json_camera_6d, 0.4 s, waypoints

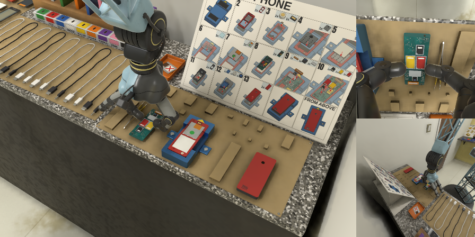R -76 8 905, 0 69 72, -85 -38 36, 32, tips 0 -29 158, 30 125 157, 0 26 160, -30 124 157. Base. Camera 673, 0 -69 -72
{"arm": {"position": [-0.076, 0.008, 0.905], "rotation": [-0.525, 0.611, -0.593, -0.851, -0.380, 0.362], "gripper": 0.032, "thumb": [0.000, -0.029, 0.158], "index": [0.030, 0.125, 0.157], "middle": [0.000, 0.026, 0.160], "ring": [-0.030, 0.124, 0.157]}, "base": [0.000, 0.000, 0.000]}

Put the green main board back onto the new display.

{"arm": {"position": [-0.076, 0.009, 0.907], "rotation": [-0.517, 0.615, -0.596, -0.856, -0.374, 0.356], "gripper": 0.014, "thumb": [0.000, -0.022, 0.158], "index": [0.030, 0.125, 0.157], "middle": [0.000, 0.021, 0.160], "ring": [-0.030, 0.125, 0.157]}, "base": [0.000, 0.000, 0.000]}
